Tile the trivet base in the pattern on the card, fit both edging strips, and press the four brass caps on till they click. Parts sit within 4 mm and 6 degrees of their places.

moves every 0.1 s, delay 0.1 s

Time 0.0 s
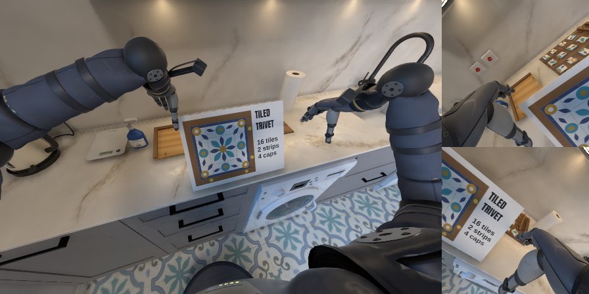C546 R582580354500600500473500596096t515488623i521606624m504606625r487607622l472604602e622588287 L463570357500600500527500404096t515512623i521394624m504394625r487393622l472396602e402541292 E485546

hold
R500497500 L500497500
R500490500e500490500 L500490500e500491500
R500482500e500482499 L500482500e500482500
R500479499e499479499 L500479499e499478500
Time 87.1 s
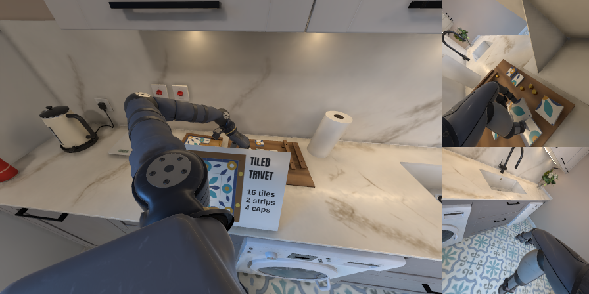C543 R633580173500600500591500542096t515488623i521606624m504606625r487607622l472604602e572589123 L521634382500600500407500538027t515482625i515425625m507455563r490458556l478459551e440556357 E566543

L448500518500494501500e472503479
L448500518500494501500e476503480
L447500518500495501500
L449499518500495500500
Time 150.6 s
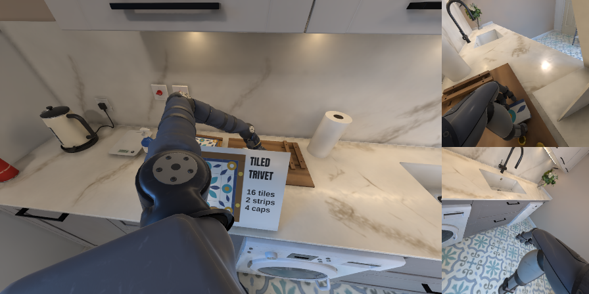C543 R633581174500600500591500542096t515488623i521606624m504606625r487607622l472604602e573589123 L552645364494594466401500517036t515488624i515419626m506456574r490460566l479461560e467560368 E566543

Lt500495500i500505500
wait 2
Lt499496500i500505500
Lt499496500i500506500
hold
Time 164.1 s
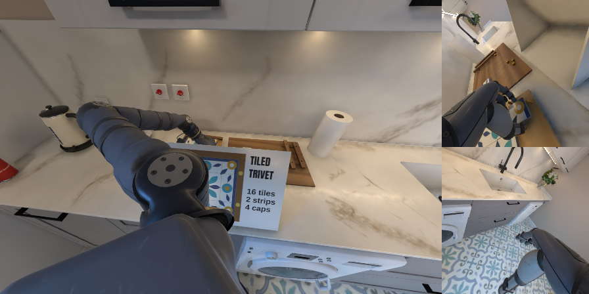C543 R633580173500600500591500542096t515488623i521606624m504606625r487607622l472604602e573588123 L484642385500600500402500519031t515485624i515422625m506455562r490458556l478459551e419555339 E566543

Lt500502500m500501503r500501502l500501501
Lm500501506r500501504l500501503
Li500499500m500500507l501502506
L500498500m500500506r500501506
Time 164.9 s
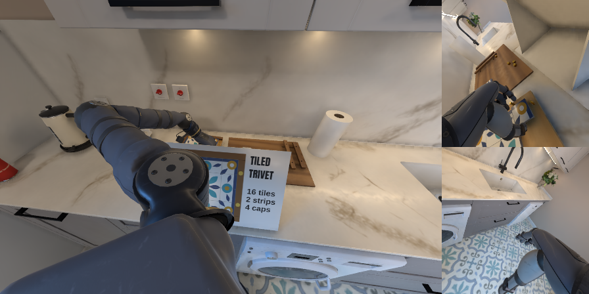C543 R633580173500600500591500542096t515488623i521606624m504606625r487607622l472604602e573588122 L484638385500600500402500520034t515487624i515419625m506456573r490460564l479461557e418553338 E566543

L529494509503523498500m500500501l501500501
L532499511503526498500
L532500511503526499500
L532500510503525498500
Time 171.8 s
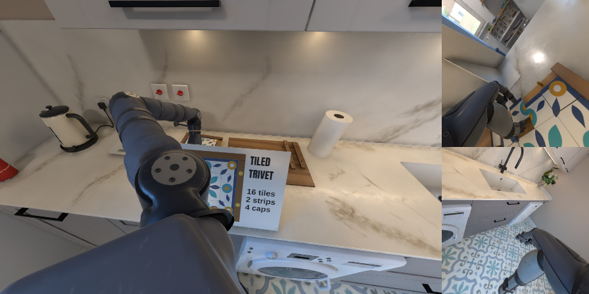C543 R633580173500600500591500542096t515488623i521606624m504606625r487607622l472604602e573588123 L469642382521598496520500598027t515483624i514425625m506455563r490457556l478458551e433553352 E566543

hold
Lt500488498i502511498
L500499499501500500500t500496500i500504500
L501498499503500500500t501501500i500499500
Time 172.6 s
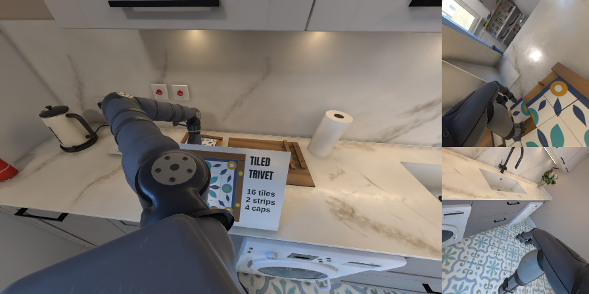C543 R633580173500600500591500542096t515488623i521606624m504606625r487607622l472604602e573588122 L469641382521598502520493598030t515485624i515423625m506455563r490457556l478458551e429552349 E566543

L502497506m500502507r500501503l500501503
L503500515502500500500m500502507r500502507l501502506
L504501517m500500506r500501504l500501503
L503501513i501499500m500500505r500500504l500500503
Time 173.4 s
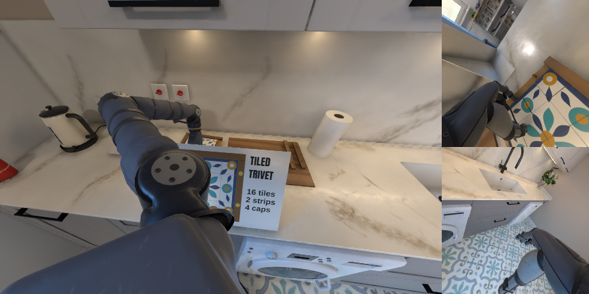C543 R633580173500600500591500542096t515488623i521606624m504606625r487607622l472604602e573588123 L471639388524596514520481596036t515488624i515418625m506457574r490459564l478460558e428552349 E566543

L500500500r500501501
L500498500r500501501
L500495499
L505490499
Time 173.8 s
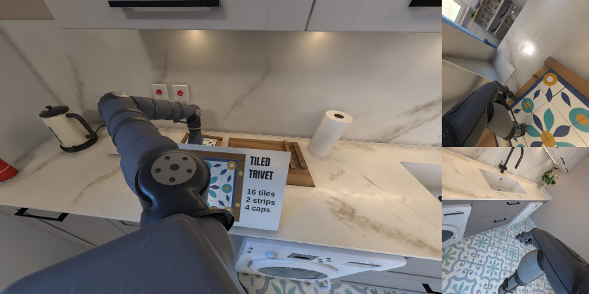C543 R633580173500600500591500542096t515488623i521606624m504606625r487607622l472604602e573588122 L471639388524596514520481596035t515488624i515419625m506457574r490460566l479461559e428552348 E566543

L514486500501500500500
L530491503
L543498505502500499500
L547501506
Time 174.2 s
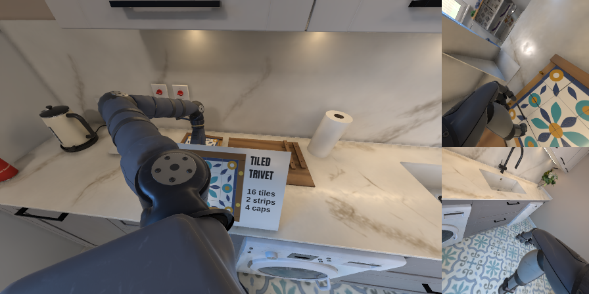C543 R633580174500600500591500542096t515488623i521606624m504606625r487607622l472604602e573588123 L475635388524596515520480596034t515488624i515419625m506457574r490460566l479461559e430552350 E566543

L542503505502500499500
L525508503
L509513501
L497510500
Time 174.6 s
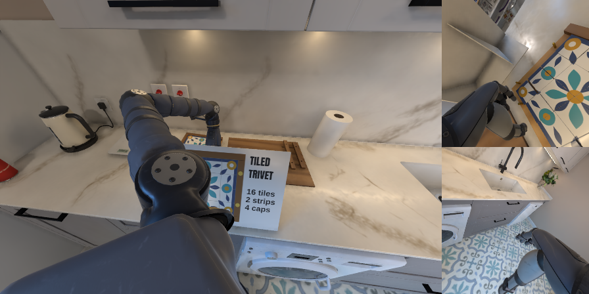C543 R633580173500600500591500542096t515488623i521606624m504606625r487607622l472604602e572588122 L493637391525595517520478595034t515488624i515419625m506457574r490460566l479461559e438554356 E566543

L494504501
L493500501
L495500501
hold
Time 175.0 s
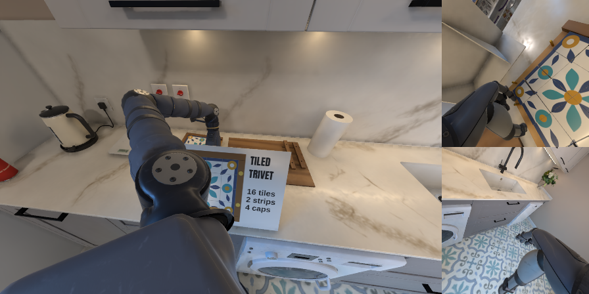C543 R633580173500600500591500542096t515488623i521606624m504606625r487607622l472604602e573588123 L492639391525595517520477595034t515488624i515419625m506457574r490460566l479461559e439554357 E566543

L499500500
hold
hold
L501497500t500496500i500504500
L503494500t500488500i500512500
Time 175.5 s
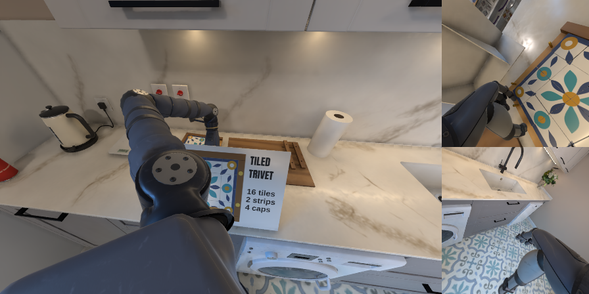C543 R633580173500600500591500542096t515488623i521606624m504606625r487607622l472604602e573588123 L491639391525595517520477595034t515488624i515419625m506457574r490460566l479461559e439553357 E566543

L509488500500497501500t500496500i500504500r500500499
L517485500499493501500t501491499i501508499m500500498r500500497l500500498
L529489500498487502500t500497500i500499500m500499500r501500500l500500501
L539496500498483502500m500500501r500500501
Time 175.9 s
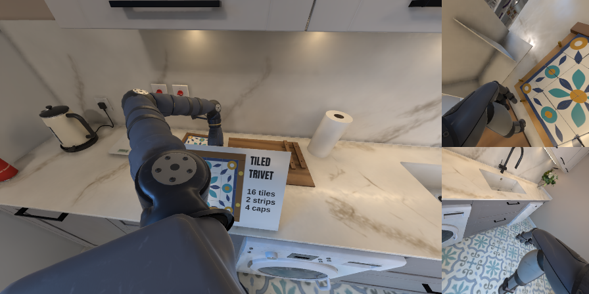C543 R633580174500600500591500542096t515488623i521606624m504606625r487607622l472604602e573588123 L496634391523596518513478597020t516478624i516428625m506457573r490460565l479460558e439553357 E566543

L545500501498481502500i499501500m500500501l500500501
L545500502497481502500t500494499i500509499m500500499r500500499l500500499
L544500501497481502500t500499500i500501500m500499500r500499500l501500500
L544500500497480502500t500493499i501504500m500500499r500500499l501500499
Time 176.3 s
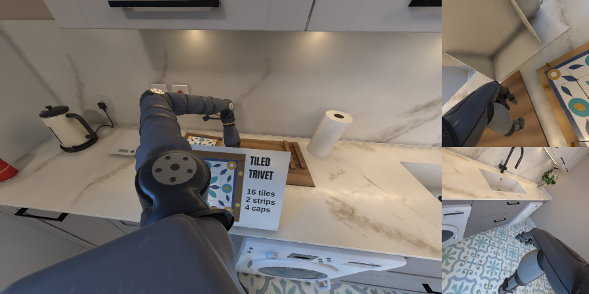C543 R633580173500600500591500542096t515488623i521606624m504606625r487607622l472604602e573588123 L512634392515597519490482598018t515476624i515429625m506457574r490460566l478461559e449555362 E566543

L544500501497480501500t500502500i500499500m500500501r500500501l500500501
L544499501497481501500
L543500501498481501500
L544500501497481501500e529500507
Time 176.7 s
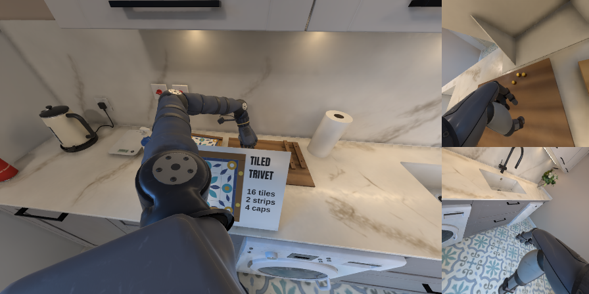C543 R633580173500600500591500542096t515488623i521606624m504606625r487607622l472604602e573588123 L533634393506598517460486591016t515475624i516431625m506456574r490460566l478461560e461557367 E566543

L544499502497481500500
L544498502497481500500
L542501501497481500500
L543500501497481500500
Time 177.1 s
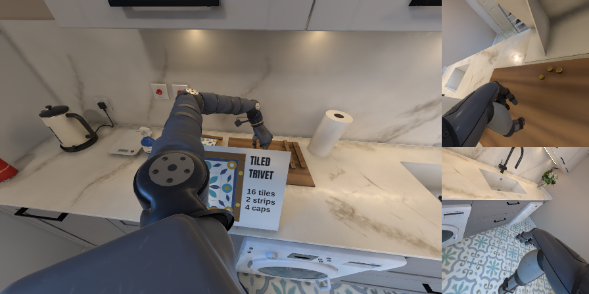C543 R633580173500600500591500542096t515488623i521606624m504606625r487607622l472604602e573588123 L552634393500599513436490576017t515476624i515430625m506456574r490460566l478461560e474558369 E566543

L543500502497481499500
L543500502497481499500
L543500502497481499500e528501497
L544499501498480499500e530501497
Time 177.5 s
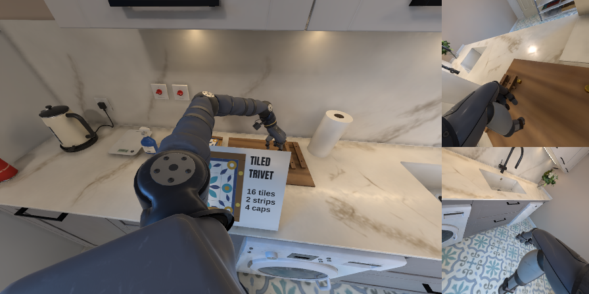C543 R633580173500600500591500542096t515488623i521606624m504606625r487607622l472604602e573588123 L570634394497600508417494556017t515476624i515430625m506456574r490460566l478461560e487560369 E566543

L543500501498480498500e529501496
L543500501498481498500e531501494
L544501502497481498500
L545502502498482498500
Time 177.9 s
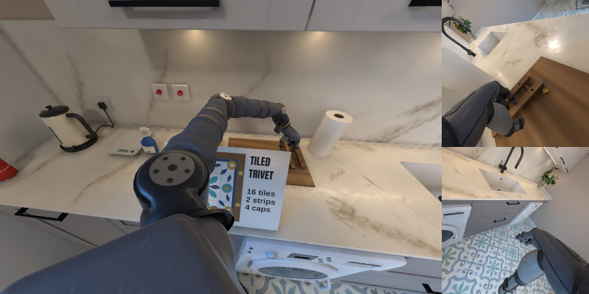C543 R633580173500600500591500542096t515488623i521606624m504606625r487607622l472604602e573588123 L589634395498600503405497530017t515476624i515430625m506456574r490460566l478461560e501561367 E566543

L542506502499485498500
L536508501499490498500
L520507500500495499500
L506503500
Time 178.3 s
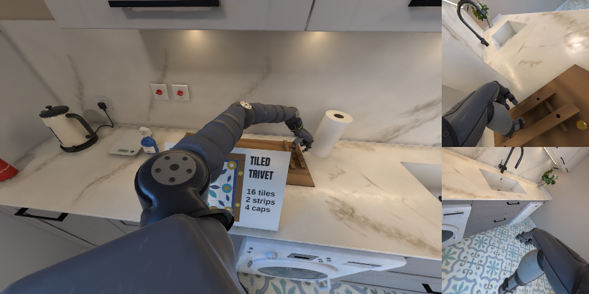C543 R633580173500600500591500542096t515488623i521606624m504606625r487607622l472604602e572588123 L605636395500600499401500511017t515476624i515430625m506456574r490460566l478461560e516565362 E566543

hold
hold
L500500501500500500500
L501500500
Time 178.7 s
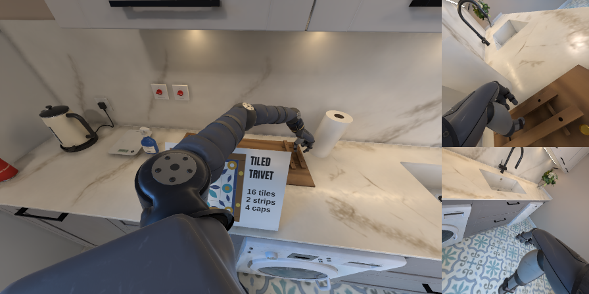C543 R633580173500600500591500542096t515488623i521606624m504606625r487607622l472604602e573588123 L606637395500600500401500511017t515476624i515430625m506456574r490460566l478461560e518566361 E566543

L501503500
L499508500
L499511500
L499511501
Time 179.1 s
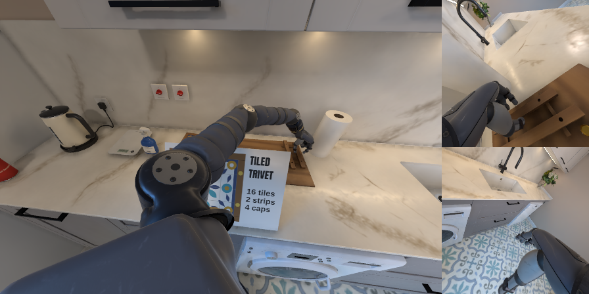C543 R633580174500600500591500542096t515488623i521606624m504606625r487607622l472604602e573588123 L606639395500600500401500511017t515476624i515430625m506456574r490460566l478461560e519567360 E566543

L500508500
hold
L500501500
hold
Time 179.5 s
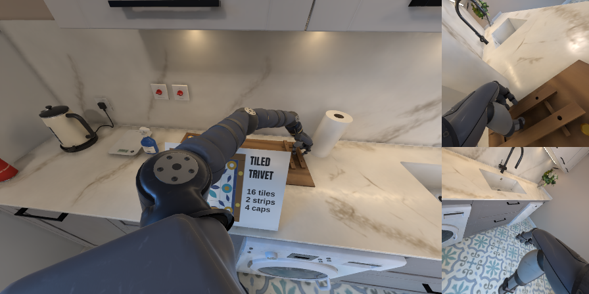C543 R633580173500600500591500542096t515488623i521606624m504606625r487607622l472604602e573588123 L606642395500600500401500511017t515476624i515430625m506456574r490460566l478461560e520569359 E566543

hold
Lt500496500i500503500
hold
hold
Lt500497500i500503500
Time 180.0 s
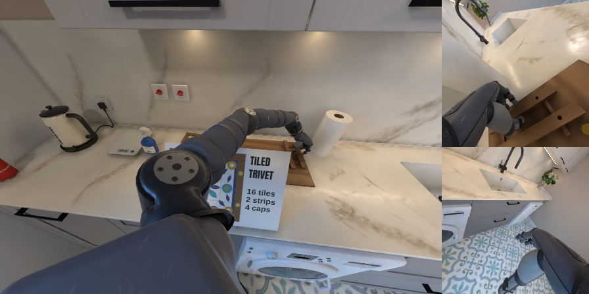C543 R633580173500600500591500542096t515488623i521606624m504606625r487607622l472604602e573588123 L606642396500600500401500510015t515474624i516432625m506456574r490460566l478461560e520569359 E566543

Lt499497500
L500500500i500503500
Lt500497500i500503500
Lt500497500i500503500
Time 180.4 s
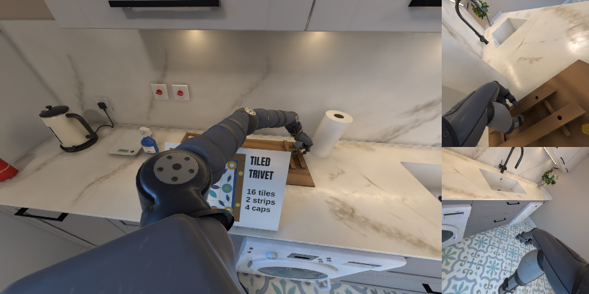C543 R633580173500600500591500542096t515488623i521606624m504606625r487607622l472604602e573588123 L606642396500600500401500510009t515470624i516435625m506456574r490460566l478461560e520569359 E566543

Lt500501500i500503500
Lt500496499i500504499l501500499
Lt501487496i501512496m500500497r500500497l501500498
Lt502479493i503518493l501500497
L500493500t502478492i503519492m500500497r500500497
L500480500i503520492m500500497r500500497l500500497e494483505
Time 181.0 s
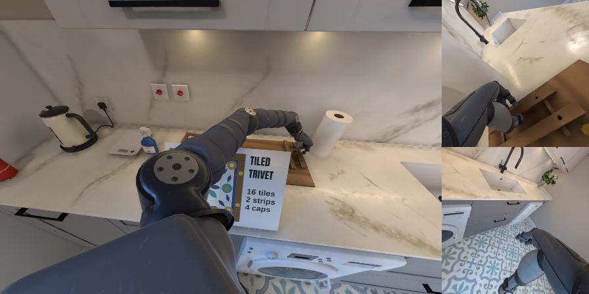C543 R633580173500600500591500542096t515488623i521606624m504606625r487607622l472604602e573588123 L606642396500600500401500511005t515468624i516438625m507456572r490460564l479461558e520569359 E566543

L488474501m500500497r500500497
L469479501500501500500m500500497r500500497l500500498
L452488503m500500497r500500497l501499498
L446494504
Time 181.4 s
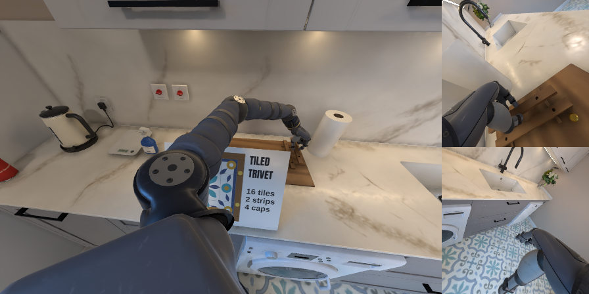C543 R633580174500600501591500542096t515488623i521606624m504606625r487607622l472604602e572588123 L597633396500600500401500511005t514467624i515438624m507456568r490460560l479460555e511561365 E566543

L445499504499502500500m500500497r500499497l500499498
L446500503e449495507
L446500502500502500500m500500497l500500498e449493503
L445500502
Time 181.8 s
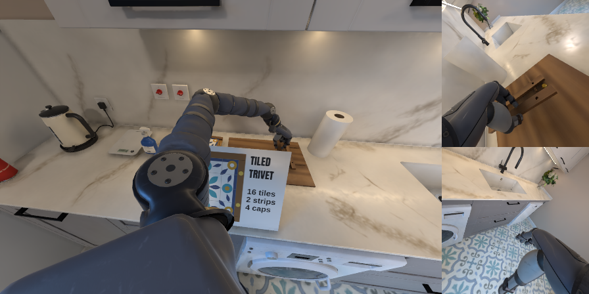C543 R633580173500600500591500542096t515488623i521606624m504606625r487607622l472604602e573588122 L575632397500600500401500513005t514467624i515438624m507456565r491459557l479459552e487558369 E566543

L444500503499502500500m500499498r499499499l500499499
L444500504499502501500
L446499504
L446500503500501501500i503519493r500498499
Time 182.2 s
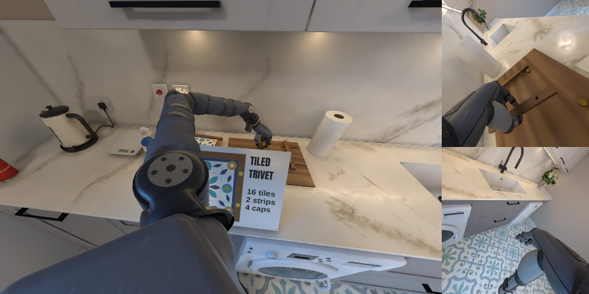C543 R633580173500600500591500542096t515488623i521606624m504606625r487607622l472604602e573589123 L551632398500600500401500515005t514467624i515438624m507455563r490458556l478458551e466557368 E566543

L446500503500502500500
L446500503
L445500503499501500500e465499484
L445500503499501500500e467501482
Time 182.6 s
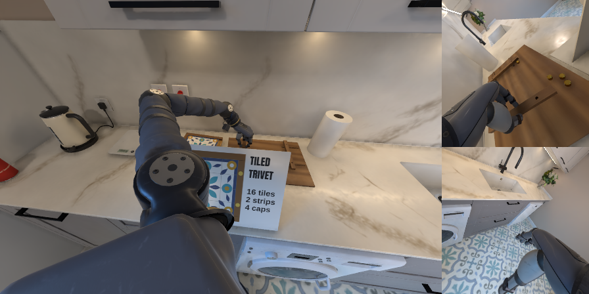C543 R633580173500600500591500542096t515488623i521606624m504606625r487607622l472604602e573589123 L531632399500600501401500517005t514467624i515438625m507455562r490457556l478458551e449556362 E566543

L446501503499502501500e470502481
L446502503e473501482
L451505503500501500500e477502483
L459508503500501500500
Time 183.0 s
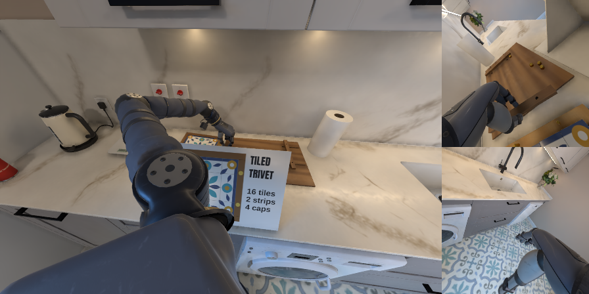C543 R633579173500600500591500542096t515488623i521606624m504606625r487607622l472604602e573588122 L507632400500600500402500519005t514467624i515438625m507455562r490457556l478458551e435555354 E566543

L472507502
L487504501
hold
hold
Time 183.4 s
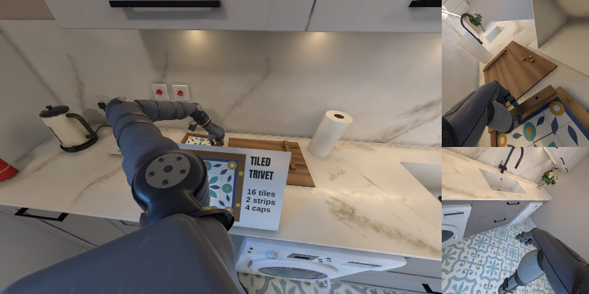C543 R633580173500600500591500542096t515488623i521606624m504606625r487607622l472604602e573588123 L495635401500600500402500520005t514467624i515438625m507455562r490457556l478458551e430556350 E566543

hold
hold
L499500500500498500500
L499501500500497500500
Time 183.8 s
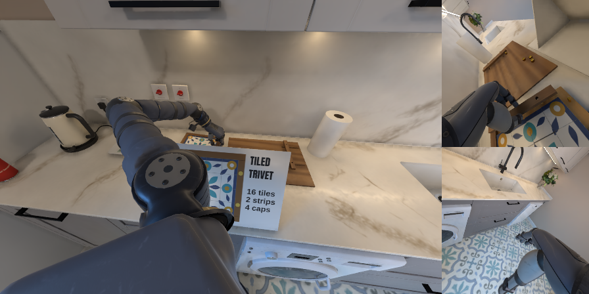C543 R633580173500600500591500542096t515488623i521606624m504606625r487607622l472604602e573588123 L495635401500600500402500520005t514467624i515438625m507455562r490457556l478458551e430556350 E566543

L499502500
L499503500
L500503500
L500503500
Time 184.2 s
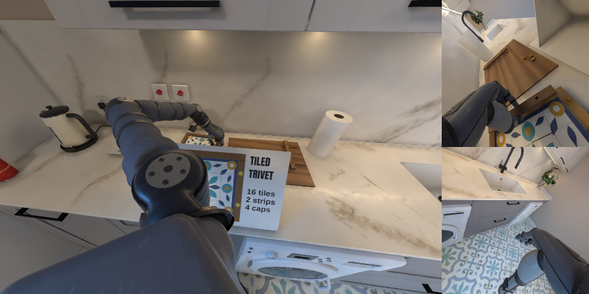C543 R633580173500600500591500542096t515488623i521606624m504606625r487607622l472604602e573588123 L494636401500600500402500517005t514467624i515438625m507455562r490457556l478458551e430556350 E566543

L500503500
L500503500
hold
hold
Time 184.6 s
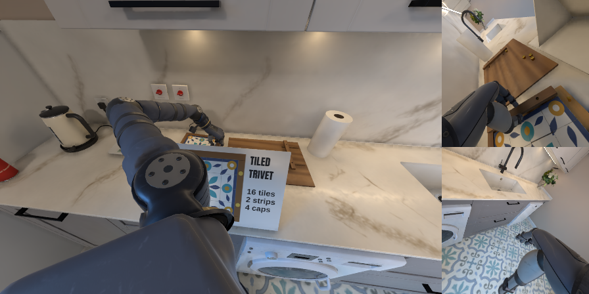C543 R633580173500600500591500542096t515488623i521606624m504606625r487607622l472604602e573588123 L495638401500600500401500517005t514467624i515438625m507455562r490457556l478458551e430557350 E566543

hold
L500502500
L500504500
L500505500
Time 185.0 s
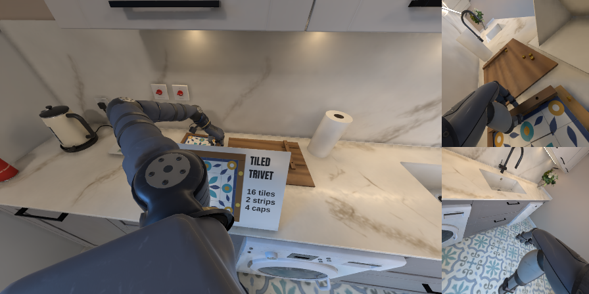C543 R633580173500600500591500542096t515488623i521606624m504606625r487607622l472604602e573588123 L495638401500600500402500517005t514467624i515438625m507455562r490457556l478458551e430557350 E566543

L500504500
hold
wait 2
Lt502489497i502510497
Lt500501500i500501500
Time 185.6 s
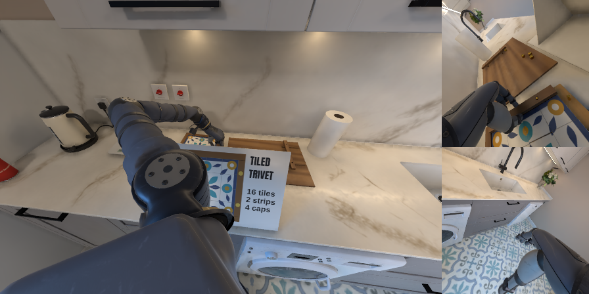C543 R633580173500600500591500542096t515488623i521606624m504606625r487607622l472604602e573588123 L495640401500600500402500517005t514467624i515438625m507455562r490457556l478458551e431557351 E566543

Lt500502500i500499500
Lt500502500i500497500
Lt500503500i500496500
Lt500503500i500496500
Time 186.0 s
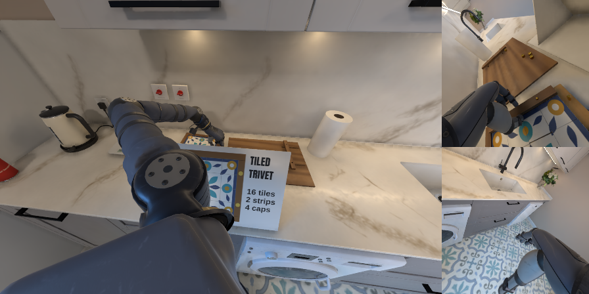C543 R633580173500600500591500542096t515488623i521606624m504606625r487607622l472604602e573588123 L495640401500600500402500517009t514470624i515435625m507455562r490457556l478458551e431557351 E566543

Lt501505500m500501504r500502504l500502502
Lm500501506l501502503
Li500499500m500500506r500502507l501502505
Lm499500506l500500504
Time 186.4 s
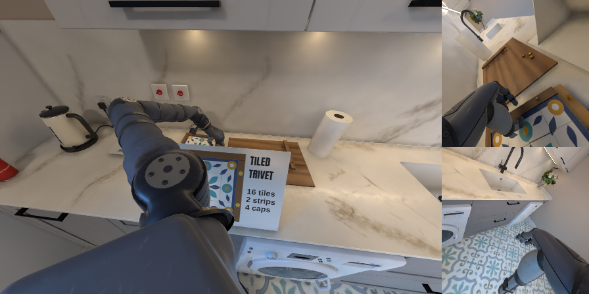C543 R633580173500600500591500542096t515488623i521606624m504606625r487607622l472604602e573588123 L495640401500600500402500517015t515475624i515432625m507456567r490459559l479460554e431557351 E566543

L500499500m499500502l500500502
L500498500m500500502r500500502l500500502
L503493499m500500502r500500502
L508484499r500500502l500500502
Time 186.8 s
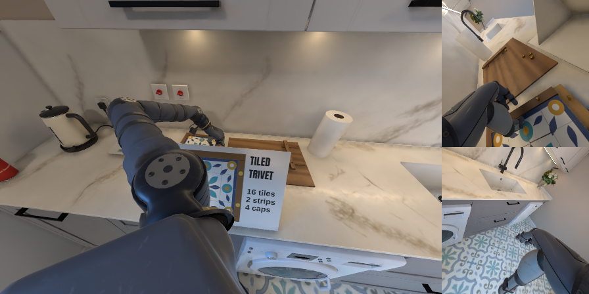C543 R633580173500600500591500542096t515488623i521606624m504606625r487607622l472604602e573588123 L495639401500600500401500517016t515475624i515431625m506456571r490459564l478461557e431557351 E566543

L521483499500499500500m500500502r500500502
L537491498m500500502
L550498497500499500500l501500501
L554501497
